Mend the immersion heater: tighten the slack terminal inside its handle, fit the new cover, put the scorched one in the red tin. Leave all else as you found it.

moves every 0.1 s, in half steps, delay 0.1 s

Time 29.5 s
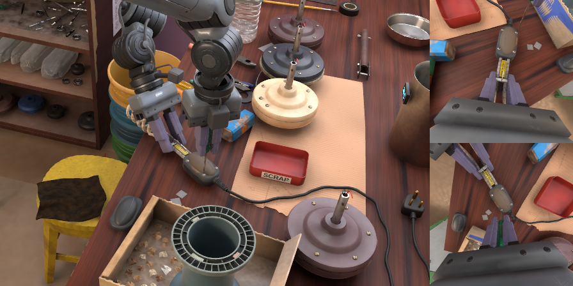C542 R512672436500600500595500531013e465564393 L497694459544577453427501432025e474607564

R500500500500602500500
R500500500500604500500
R500500500500606500500
R500500500500606500500
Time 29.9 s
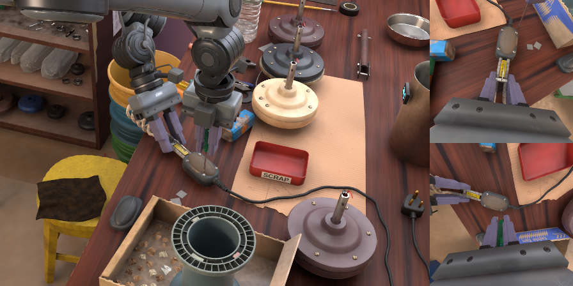C542 R512672436500600500584500446013e465571389 L497694459544577453427500432025e474607564

R500500500500604500500
R500500500500606500500e501518492
R500500500500606500500e499506496
R500500502498604500500e502502502
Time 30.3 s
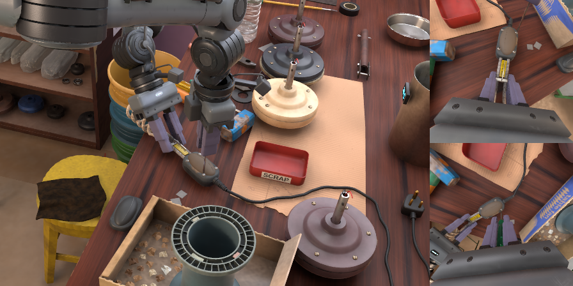C542 R512672436500600500519500402013e465576387 L497694459544577453427500432025e474607564

R500500500498606500500e502506502
R500500502500606500500e502502500
R502500500500606500500e502494502
R500502500500606500500e502498500
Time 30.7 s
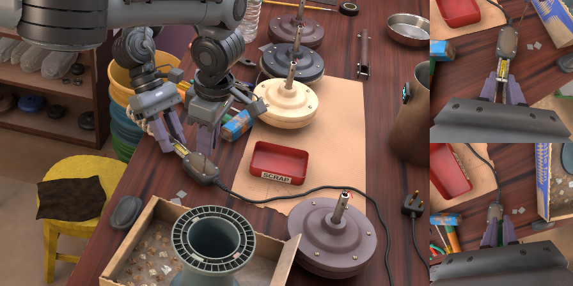C542 R512672437500600500450500413013e465576387 L497694459544577453427501432025e474607564

R500500500500606500500e502500498
R500500500500606500500e502502498
R500500500500606500500e500502498
R500500500500606500500e502500498
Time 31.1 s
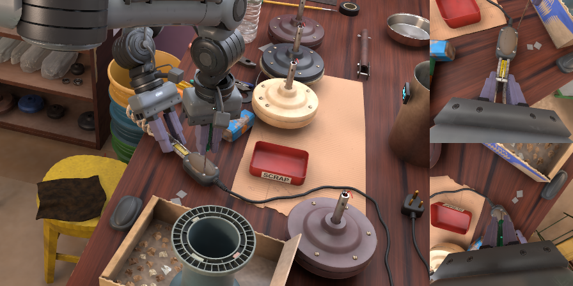C542 R512672437500600500401500487013e465576387 L497694459544577453427501432025e474607564

R500500500500606500500e500498500
R502500500500606500500e502496502
R502500500500606500500e500496502
R500500500500606500500e500506498
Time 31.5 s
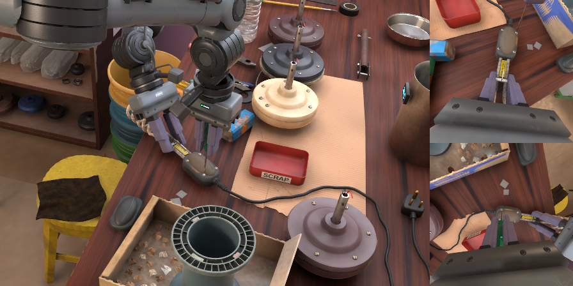C542 R512673437500600500423500564013e465576387 L497694459544577453427500432025e474607564

R500498500500606500500e500506498
R502500500500598500500e502508500
R500508500500560500500
R498512498500512500500
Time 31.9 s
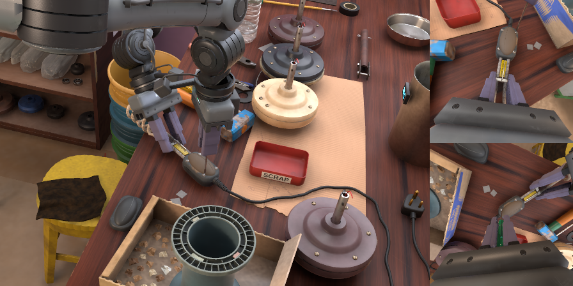C542 R512673437500600500479500598013e465578387 L497694459544577453427500432025e474607564

R500508500500458500500
R500506500500414500500e501478508
R500506500500396500500
R498506500500392500500
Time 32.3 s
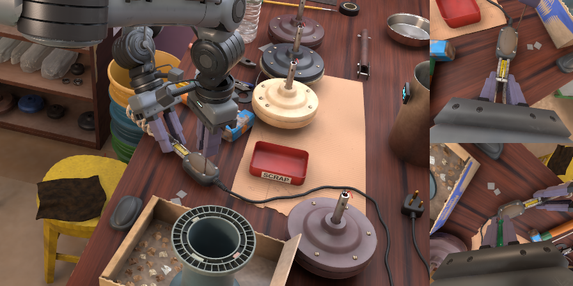C542 R513673437500600500433500574013e465574388 L497694459544577453427501432025e474607564

R498506500500390500500
R498506500500390500500
R498506500500390498500
R498506500500392498500
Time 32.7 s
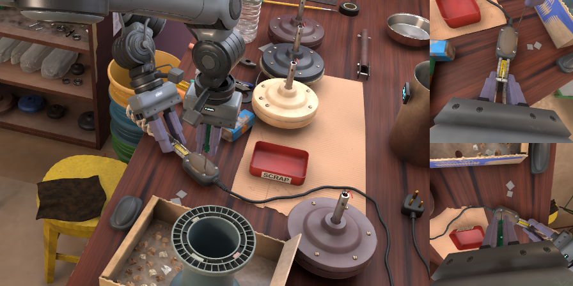C542 R512673437500600501400500502013e465568390 L497694459544577453427501432025e474607564

R500506498498392498500
R500506498498390498500e500488514
R500506498500390500500e501498504
R500506498500390500500e500502502
